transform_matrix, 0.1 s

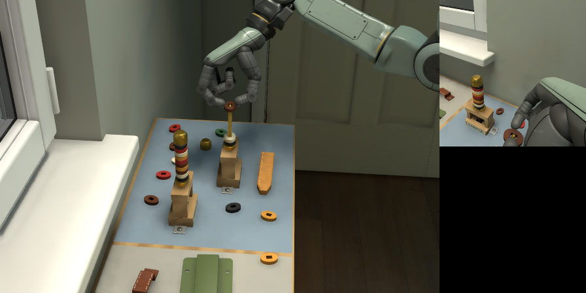R 512 122 172, -24 40 -88, 89 46 -3, 9, tips 23 36 129, 24 73 131, 8 55 76, -13 52 67. Camera 33 1152 813, 37 -76 -54, -90 -43 0
matrix: -0.390 0.890 -0.238 0.512 0.793 0.455 0.405 0.122 0.468 -0.031 -0.883 0.172; gripper: 0.009; thumb: 0.023 0.036 0.129; index: 0.024 0.073 0.131; middle: 0.008 0.055 0.076; ring: -0.013 0.052 0.067

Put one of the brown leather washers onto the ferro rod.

matrix: -0.390 0.890 -0.237 0.512 0.793 0.455 0.405 0.122 0.468 -0.030 -0.883 0.158; gripper: 0.000; thumb: 0.023 0.044 0.125; index: 0.025 0.063 0.127; middle: 0.008 0.054 0.076; ring: -0.013 0.051 0.068
